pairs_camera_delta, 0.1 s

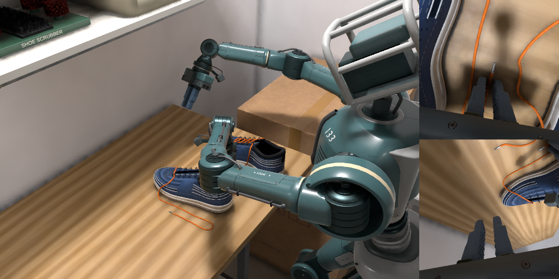R -78 -123 1433, -38 92 10, 64 34 -69, 14. L 41 131 1382, 0 84 55, 54 -46 70, 12. Base. Camera 919, -3 -82 -57

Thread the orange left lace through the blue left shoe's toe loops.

R: position x=+0 y=+0 z=+0 | L: position x=+0 y=+2 z=+2 | base forward=+0 left=+0 turn_left=+0.0
